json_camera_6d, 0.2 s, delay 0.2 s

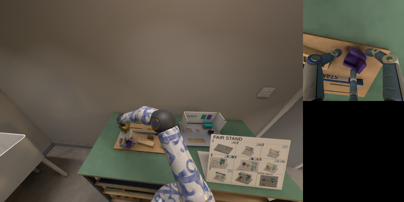R -176 318 768, 0 82 58, -91 -24 33, 67, tips 0 -41 146, 36 21 147, -36 20 147. Base. Camera 1622, 0 -81 -58
{"arm": {"position": [-0.176, 0.318, 0.768], "rotation": [-0.405, 0.526, -0.748, -0.914, -0.236, 0.329], "gripper": 0.067, "thumb": [0.000, -0.041, 0.146], "index": [0.036, 0.021, 0.147], "middle": [-0.036, 0.020, 0.147]}, "base": [0.000, 0.000, 0.000]}

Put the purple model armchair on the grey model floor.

{"arm": {"position": [-0.175, 0.327, 0.772], "rotation": [-0.405, 0.527, -0.747, -0.914, -0.237, 0.328], "gripper": 0.067, "thumb": [0.000, -0.042, 0.147], "index": [0.036, 0.021, 0.147], "middle": [-0.035, 0.020, 0.146]}, "base": [0.000, 0.000, 0.000]}
